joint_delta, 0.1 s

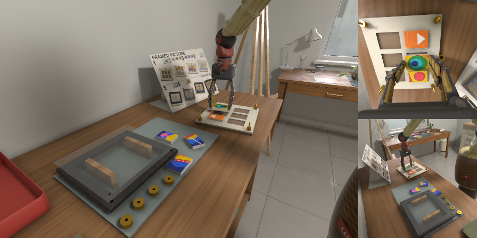R joints 45 35 26 72 0 47 57, 513 -479 903, -1 0 -100, 98 -20 -1, 69. Torso joints 249. Base. Camera 490 336 1218, 24 -86 -44, -97 -26 -1

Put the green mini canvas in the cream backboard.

R500504504500500490498495 B500500500
